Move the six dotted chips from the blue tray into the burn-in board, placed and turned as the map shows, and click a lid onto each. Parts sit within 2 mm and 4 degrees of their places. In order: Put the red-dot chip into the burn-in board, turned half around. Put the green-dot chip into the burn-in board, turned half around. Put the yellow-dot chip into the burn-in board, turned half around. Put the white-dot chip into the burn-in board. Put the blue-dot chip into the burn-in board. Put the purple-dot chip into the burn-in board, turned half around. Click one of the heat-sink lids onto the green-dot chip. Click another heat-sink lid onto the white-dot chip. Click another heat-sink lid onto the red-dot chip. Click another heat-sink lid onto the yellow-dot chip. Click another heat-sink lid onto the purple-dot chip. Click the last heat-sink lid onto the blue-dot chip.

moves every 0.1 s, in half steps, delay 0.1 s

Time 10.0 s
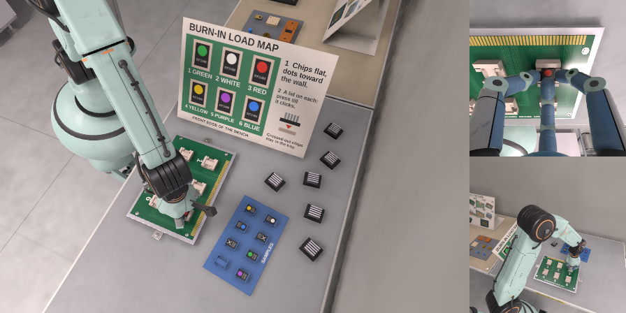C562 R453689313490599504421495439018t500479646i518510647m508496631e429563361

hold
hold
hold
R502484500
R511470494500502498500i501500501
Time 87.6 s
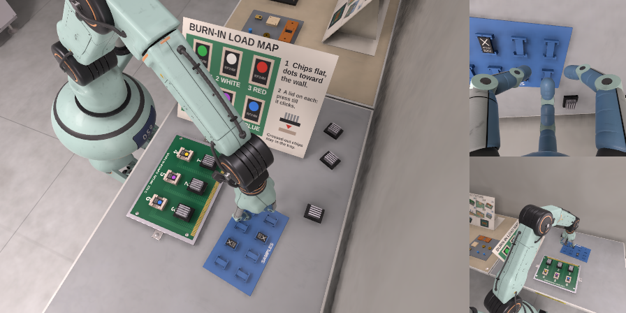C562 R507680311512599499580491559035t500466647i529517647m508496631e443571362

R619516503502498510500
R617516502502498508500
R607512502501498506500
R590510501501500506500
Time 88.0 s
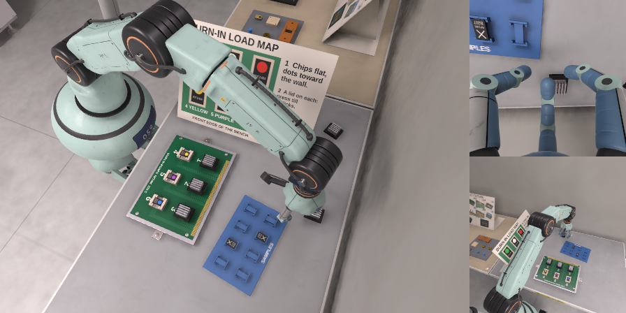C562 R529683311504600501580496560035t500466647i529517647m508496631e459591357

R562508501
R539506500500498500500
R518500498
R506500499
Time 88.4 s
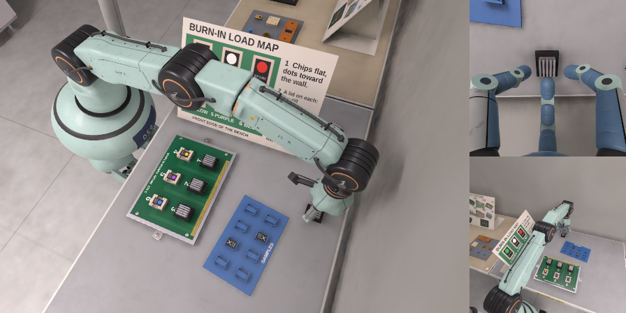C562 R544684312500600501580499560035t500466647i529517647m508496631e469613355

hold
hold
R500518498
R502532498
R502532498
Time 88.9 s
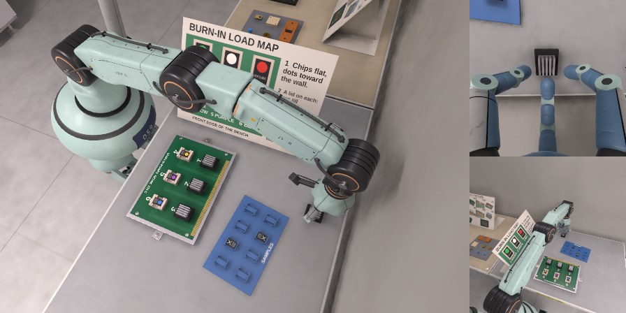C562 R544686311501600501579499561035t500466647i529517647m508496631e470615355

R502522498
R500514498
R500508500
hold
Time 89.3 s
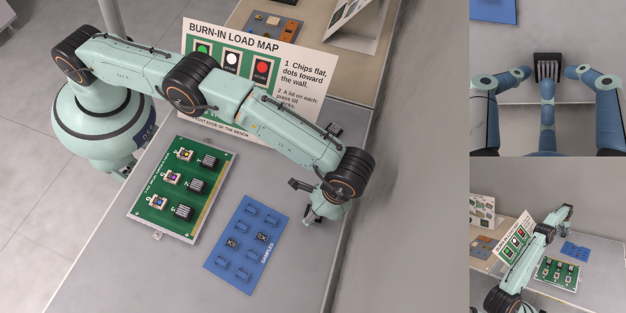C562 R544691311501600501579499561035t500466647i529517647m508496631e470617355

hold
hold
Rt500504501i498499501
hold
Rt500504501i498499501
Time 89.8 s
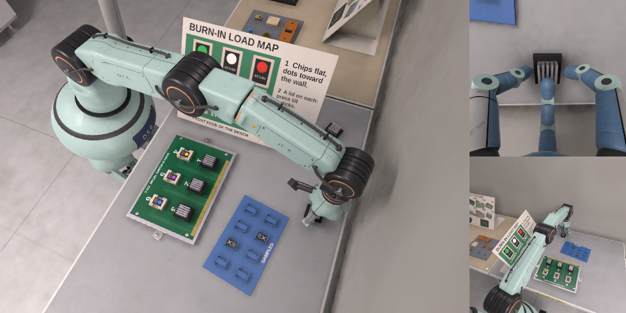C562 R545691311501600501579498561033t500468647i529517647m508496631e470617355

Rt500506500i497498500
Rt500506499i496498500
Rt500507499i496498500
Rt500505499i496498500
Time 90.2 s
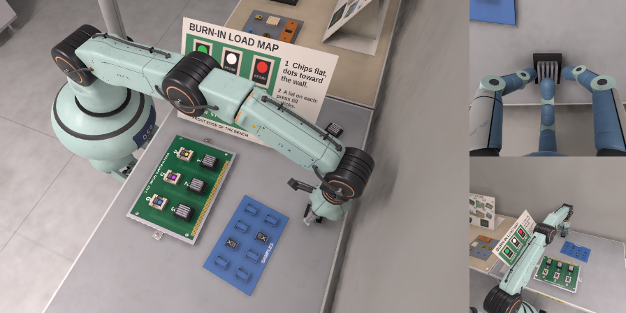C562 R545691311501600501579498561026t500475647i525515648m508496631e470617355

Ri496497500
Ri496497499
Ri496497499
Rt500501500i495497498
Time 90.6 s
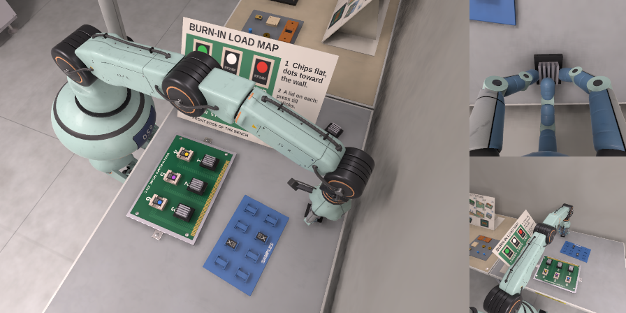C562 R545691311501600501579498561021t500478647i521512648m508496631e470617355

Rt500502500i494497498
R500498500t500504499i494497498
R500484500i495496498
R494468501t500506498i496495498
